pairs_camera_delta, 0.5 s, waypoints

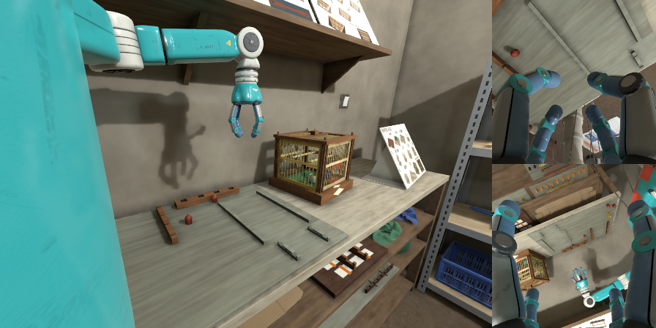R 355 -52 -111, -48 62 62, -71 -69 14, 126, tips 0 -73 123, 72 0 123, 0 72 123, -72 0 123. L 2 -89 544, 1 96 27, 77 -18 61, 42, tips 0 28 123, 28 0 123, 0 -28 123, -28 0 123. Base. Head 55 16. Camera 355, 0 -96 -28

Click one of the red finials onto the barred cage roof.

R: position x=+0 y=+0 z=+0 thumb thumb_x=+0 thumb_y=+0 thumb_z=+0 middle middle_x=+0 middle_y=+0 middle_z=+0 | L: position x=-57 y=+73 z=+27 rotation rx=-0.1 ry=+2.0 rz=+0.8 grip=-16 thumb thumb_x=+0 thumb_y=-3 thumb_z=+0 index index_x=-3 index_y=+0 index_z=+0 middle middle_x=+0 middle_y=+2 middle_z=+0 ring ring_x=+3 ring_y=+0 ring_z=+0 | base forward=+0 left=+0 turn_left=+0.0
